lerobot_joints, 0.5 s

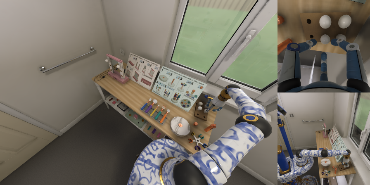R joints 43 73 51 53 -51 73 34, 632 -245 95, 0 1 -100, 80 -60 -1, 46, tips 0 -31 147, 27 15 146, -27 16 147. Torso joints 568. Base. Head 22 50. Camera 12 180 808, 60 24 -76, 38 -93 0
{"j1.pos": 43.2, "j2.pos": 73.3, "j3.pos": 51.3, "j4.pos": 52.8, "j5.pos": -51.1, "j6.pos": 72.6, "j7.pos": 34.4, "grip.pos": 32, "thumb_x.pos": 0.0, "thumb_y.pos": -30.8, "thumb_z.pos": 146.5, "index_x.pos": 26.9, "index_y.pos": 15.3, "index_z.pos": 146.4, "middle_x.pos": -26.5, "middle_y.pos": 16.0, "middle_z.pos": 146.6, "t1.pos": 567.7, "forward.pos": 0.0, "left.pos": 0.0, "turn_left.pos": 0.0, "pan.pos": 22.0, "tilt.pos": 49.9}

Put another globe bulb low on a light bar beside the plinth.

{"j1.pos": 42.0, "j2.pos": 74.1, "j3.pos": 50.0, "j4.pos": 53.0, "j5.pos": -52.2, "j6.pos": 70.4, "j7.pos": 35.2, "grip.pos": 32, "thumb_x.pos": 0.0, "thumb_y.pos": -30.7, "thumb_z.pos": 147.0, "index_x.pos": 27.3, "index_y.pos": 15.1, "index_z.pos": 146.5, "middle_x.pos": -26.7, "middle_y.pos": 16.5, "middle_z.pos": 146.8, "t1.pos": 567.6, "forward.pos": 0.1, "left.pos": -0.1, "turn_left.pos": 0.0, "pan.pos": 22.1, "tilt.pos": 49.9}
